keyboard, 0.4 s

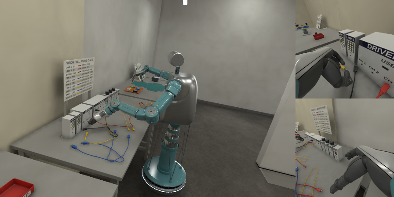R -52 462 2025, 9 74 -66, -99 0 -13, 96, tips 15 -12 123, 21 106 124, 4 106 125. L -318 627 1164, -50 82 27, 48 0 88, 13, tips 17 -27 107, 17 -67 108, 6 -43 74. Base. Camera 694, 5 31 95, 99 -14 0

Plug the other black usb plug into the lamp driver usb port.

L> a8 f12 w3 i1 q15 j3 x1
